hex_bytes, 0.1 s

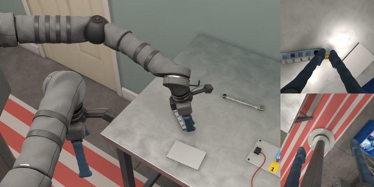R -212 797 566, 0 100 0, 13 0 -99, 124. L 113 1003 811, 20 98 0, 2 0 -100, 11. Camera 1047, -5 71 70, 100 7 0

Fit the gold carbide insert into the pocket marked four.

8008008008008008000007F876282D8167F879DEE8
